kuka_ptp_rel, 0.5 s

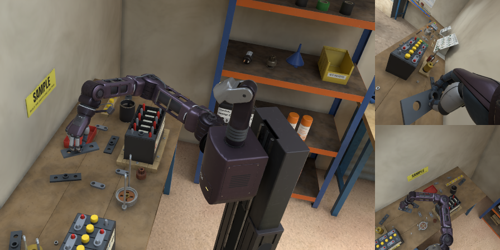R joints 95 62 -80 96 104 -69 -16, 518 -220 1092, 0 0 -100, 64 77 0, 17, tips 13 25 104, 20 53 105, 5 55 105, -8 35 47, -19 35 43. Torso joints 672. Base. Camera 546 857 2011, -29 -75 -59, -96 26 13

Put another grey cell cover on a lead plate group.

PTP_REL {A1 -0.06, A2 -0.01, A3 -0.01, A4 -0.07, A5 0.00, A6 0.02, A7 -0.08}
GRIP(2.2)
SET_base({forward -8.2, left 1.7, turn_left -15.39})
